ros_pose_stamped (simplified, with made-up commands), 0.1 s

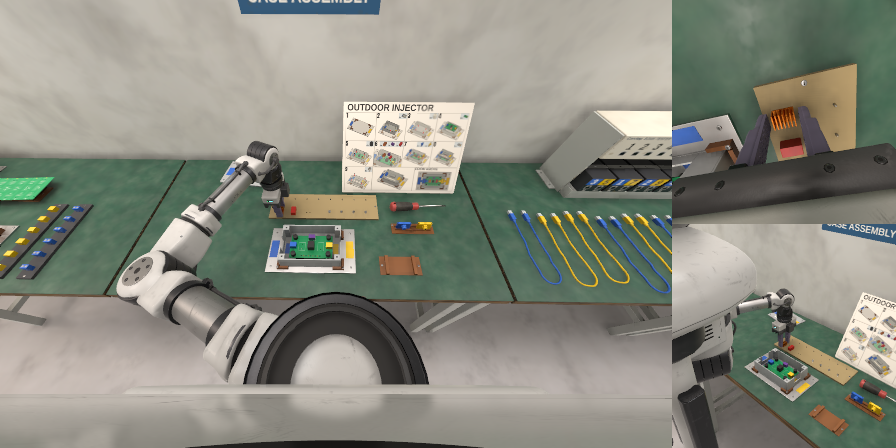R 729 192 26, 0 0 -100, 100 -1 0, 35. Base. Head 0 55. Camera 242 0 630, 57 0 -82, 0 -100 0
pose: {position: {x: 0.7287, y: 0.1923, z: 0.0258}, orientation: {x: 0.712, y: 0.702, z: 0.002, w: 0.002}}
gripper: {position: 0.0348}
base: {forward: 0.0000, left: 0.0000, turn_left: 0.000}
head: {pan: 0.001, tilt: 0.960}

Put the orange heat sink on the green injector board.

pose: {position: {x: 0.7289, y: 0.1922, z: 0.0235}, orientation: {x: 0.712, y: 0.702, z: 0.002, w: 0.002}}
gripper: {position: 0.0198}
base: {forward: 0.0000, left: -0.0001, turn_left: 0.000}
head: {pan: -0.001, tilt: 0.959}
